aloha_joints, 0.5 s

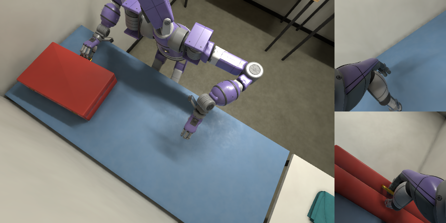R joints 129 140 -140 120 44 30 11, 301 -447 873, 77 0 -64, 64 0 77, 16, tips 15 32 124, 21 63 125, 5 64 126, -13 63 121. L joints 107 96 -82 130 64 -56 42, 430 351 929, -1 0 -100, -100 1 1, 84, tips 15 3 124, 21 -97 126, 4 -96 125, -13 -97 122. Torso joints 382. Base. Camera 725 295 1899, -32 -9 -94, -47 88 8
[1.873, 1.669, -1.436, 2.268, 1.124, -0.979, 0.730, 0.88, 0.015, 0.003, 0.124, 0.021, -0.097, 0.126, 0.004, -0.096, 0.125, -0.013, -0.097, 0.122, 2.256, 2.445, -2.442, 2.099, 0.771, 0.521, 0.198, 0.17, 0.015, 0.032, 0.124, 0.021, 0.063, 0.125, 0.005, 0.064, 0.126, -0.013, 0.063, 0.121, 0.382, 0.000, 0.000, 0.000]

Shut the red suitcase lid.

[1.871, 1.668, -1.438, 2.267, 1.121, -0.977, 0.731, 0.88, 0.015, 0.003, 0.124, 0.021, -0.097, 0.125, 0.004, -0.097, 0.125, -0.013, -0.097, 0.122, 2.152, 2.418, -2.395, 2.133, 0.867, 0.565, 0.141, 0.19, 0.015, 0.032, 0.124, 0.021, 0.062, 0.125, 0.004, 0.067, 0.127, -0.013, 0.062, 0.121, 0.383, 0.000, 0.000, 0.000]
